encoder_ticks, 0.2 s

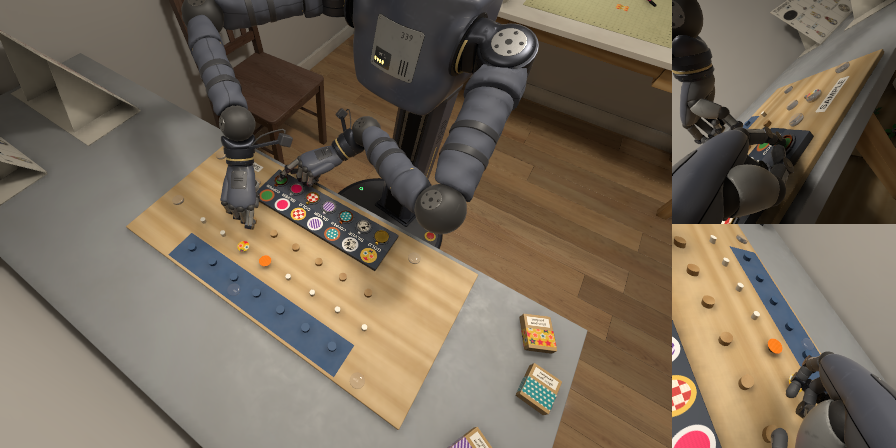R joints 86 35 -103 100 62 -44 38, 556 -49 869, 0 0 -100, 76 65 0, 20, tips 17 22 106, 17 71 107, 6 43 74, -10 40 66, -22 39 59. L joints 67 17 -114 127 -5 -84 98, 378 -63 826, 32 -17 -93, -83 43 -36, 0, tips 33 -78 94, 29 -111 121, 5 -40 64, -10 -37 59, -22 -38 54. Torso joints 663. Base. Camera 785 420 1582, -41 -36 -84, -67 74 1
3030,2443,877,3188,2757,1548,2477,20,17,22,106,17,71,107,6,43,74,-10,40,66,-22,39,59,2813,2244,752,3488,1996,1088,3163,0,33,-78,94,29,-111,121,5,-40,64,-10,-37,59,-22,-38,54,663,0,0,2048

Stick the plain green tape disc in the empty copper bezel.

3017,2390,893,3113,2736,1526,2525,20,16,22,106,17,72,107,6,43,74,-10,40,66,-21,39,60,2815,2239,759,3481,2015,1091,3156,0,33,-78,94,29,-108,122,5,-41,64,-10,-37,59,-22,-38,54,663,0,0,2048
